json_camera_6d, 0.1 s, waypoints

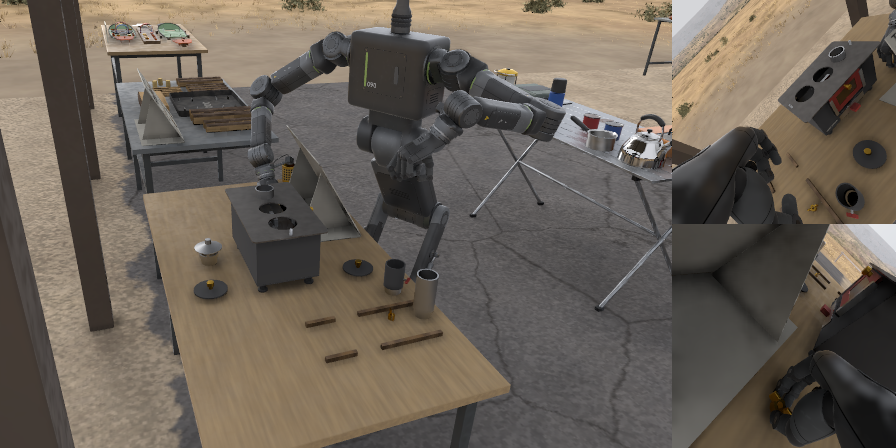R -201 -20 1934, -5 89 45, 50 41 -76, 8, tips 15 33 124, 24 57 125, 6 55 125, -10 40 62, -21 40 56. L 185 -103 1415, -5 89 46, 99 -2 14, 24, tips 17 -20 107, 16 -73 108, 6 -43 75, -10 -40 66, -22 -39 60. Base. Camera 883, 4 -89 -45
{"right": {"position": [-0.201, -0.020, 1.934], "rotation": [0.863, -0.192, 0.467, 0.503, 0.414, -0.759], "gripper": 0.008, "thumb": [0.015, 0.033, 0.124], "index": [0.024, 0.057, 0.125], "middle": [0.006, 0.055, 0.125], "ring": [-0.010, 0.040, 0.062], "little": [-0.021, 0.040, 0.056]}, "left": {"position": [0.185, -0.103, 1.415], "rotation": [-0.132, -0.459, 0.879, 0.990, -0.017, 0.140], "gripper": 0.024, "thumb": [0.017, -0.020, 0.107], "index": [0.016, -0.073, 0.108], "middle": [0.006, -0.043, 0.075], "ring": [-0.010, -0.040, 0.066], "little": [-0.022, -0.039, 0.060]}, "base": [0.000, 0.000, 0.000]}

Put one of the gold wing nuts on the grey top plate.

{"right": {"position": [-0.201, -0.025, 1.931], "rotation": [0.862, -0.191, 0.469, 0.504, 0.413, -0.759], "gripper": 0.000, "thumb": [0.017, 0.050, 0.118], "index": [0.022, 0.049, 0.122], "middle": [0.005, 0.047, 0.121], "ring": [-0.010, 0.040, 0.061], "little": [-0.020, 0.040, 0.055]}, "left": {"position": [0.185, -0.104, 1.415], "rotation": [-0.132, -0.459, 0.879, 0.990, -0.017, 0.140], "gripper": 0.024, "thumb": [0.016, -0.020, 0.107], "index": [0.016, -0.074, 0.107], "middle": [0.006, -0.043, 0.075], "ring": [-0.010, -0.041, 0.065], "little": [-0.021, -0.039, 0.059]}, "base": [0.000, 0.000, 0.000]}
